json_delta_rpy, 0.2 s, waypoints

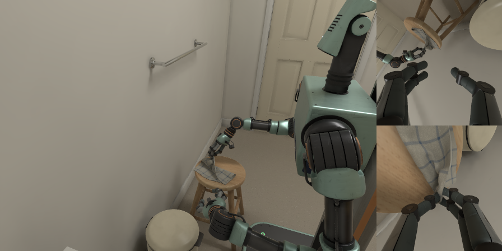R 488 -329 518, 45 35 -82, 44 71 55, 0, tips 0 -5 146, 12 8 147, -12 5 148. L 394 85 602, 38 -82 -42, 70 56 -45, 45, tips 0 32 145, 12 -31 147, -12 -30 147. Camera 230 792 1311, 30 -83 -47, -94 -35 1

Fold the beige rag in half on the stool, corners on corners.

{"right": {"position": {"x": -14.5, "y": -12.1, "z": -0.7}, "rotation": {"roll": 5.4, "pitch": -1.4, "yaw": -0.1}, "thumb": {"thumb_x": 0.0, "thumb_y": 9.6, "thumb_z": -4.4}, "index": {"index_x": 0.0, "index_y": -6.7, "index_z": -2.7}, "middle": {"middle_x": 0.0, "middle_y": -10.0, "middle_z": -4.3}}, "left": {"position": {"x": 0.0, "y": -0.1, "z": -0.1}, "thumb": {"thumb_x": 0.0, "thumb_y": 0.2, "thumb_z": -0.3}, "index": {"index_x": 0.0, "index_y": -0.1, "index_z": 0.3}, "middle": {"middle_x": 0.0, "middle_y": -0.1, "middle_z": -0.1}}}
